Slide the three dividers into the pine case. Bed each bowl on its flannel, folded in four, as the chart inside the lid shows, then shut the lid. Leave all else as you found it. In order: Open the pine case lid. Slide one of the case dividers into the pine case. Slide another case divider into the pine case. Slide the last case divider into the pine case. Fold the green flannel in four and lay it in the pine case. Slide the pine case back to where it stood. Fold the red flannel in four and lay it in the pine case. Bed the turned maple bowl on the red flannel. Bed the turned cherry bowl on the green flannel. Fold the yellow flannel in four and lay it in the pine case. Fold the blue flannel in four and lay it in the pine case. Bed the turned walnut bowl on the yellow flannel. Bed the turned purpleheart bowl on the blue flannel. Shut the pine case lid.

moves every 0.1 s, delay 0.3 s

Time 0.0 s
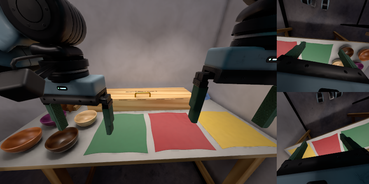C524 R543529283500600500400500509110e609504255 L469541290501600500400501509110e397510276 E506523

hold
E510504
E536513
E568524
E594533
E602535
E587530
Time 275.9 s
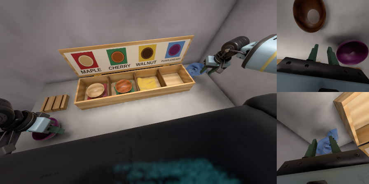C556 R612607366505597524402500519040e635537280 L407613271517599498402517509031e358545207 E488555

hold
hold
hold
hold
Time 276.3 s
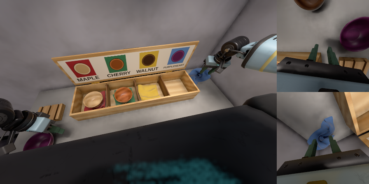C556 R612607365505597524402500519040e635537280 L407613271517599498402517509031e358545206 E488555

hold
hold
hold
hold
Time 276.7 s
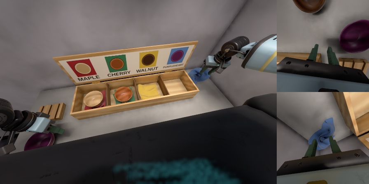C556 R612607366505597524402500519040e635537281 L407612271517599498402517509031e358545207 E488555

hold
R499502500499504500500
R499503500499508501500
R498504500498512501500
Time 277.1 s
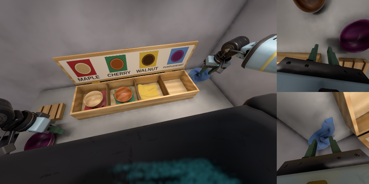C556 R612606366505597524402500519040e635537281 L407612271517599499402517509031e358545208 E488555

R497505500497515501497
R497506500497516502500
R497506499497517502500
R497506499497517502500
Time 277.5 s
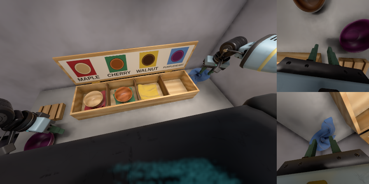C556 R612608366506597522405499530040e634537283 L407612271517599498402517509031e358545208 E488555

R496506500497517502500
R496507500496517501500
R496507500496516501497
R495509499497516502500
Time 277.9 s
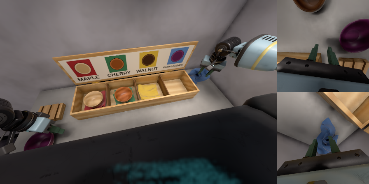C556 R610610366508599515415499553037e631538286 L407612271517599498402517509031e358545207 E488555

R495510500499517503500
R494512500499517503500
R494512500498517503500e493503508
R493513500498517503500e493502507
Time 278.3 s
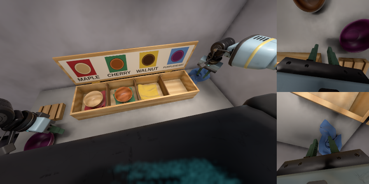C556 R608614365508599508432500573034e628539290 L407612271517599498402517509031e358545207 E488555

R493513500499517503497e494503506
R494513500499516503497
R494512500499516503500
R495510500499513503497
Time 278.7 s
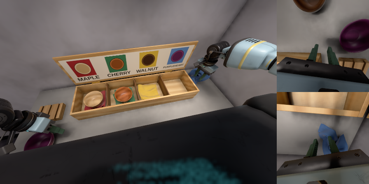C556 R605619366505600503453499588034e625541293 L407613271517599498402517509031e358545207 E488555

R496507501499509502497
R498504500499505501500
hold
hold
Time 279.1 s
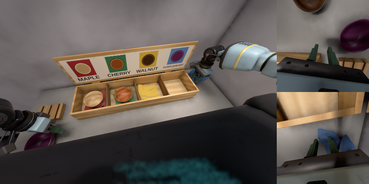C556 R603624366501600501475500597031e623543295 L407613271517599498402517509031e358545208 E488555

hold
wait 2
R495508500500500500497
R492515499
R494517498
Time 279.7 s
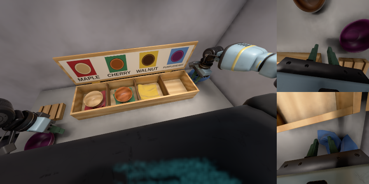C556 R602626366500600500479500598031e622544296 L407613271517599498402517509031e358545208 E488555

R498514499
R500510500
R500506500
hold
